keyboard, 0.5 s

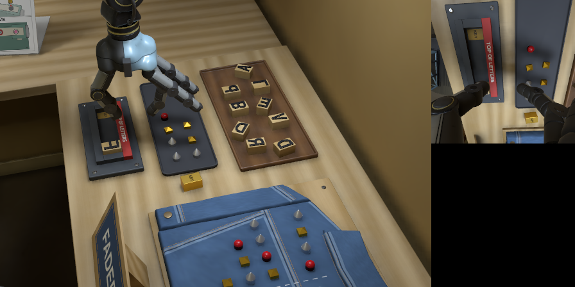R -184 805 1046, 0 100 0, 99 0 14, 49, tips 0 -37 176, 30 124 157, 0 35 178, -30 125 157. Camera 873, -2 65 76, 100 2 0

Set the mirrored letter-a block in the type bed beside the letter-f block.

> d92 r3 w93 e11 x1
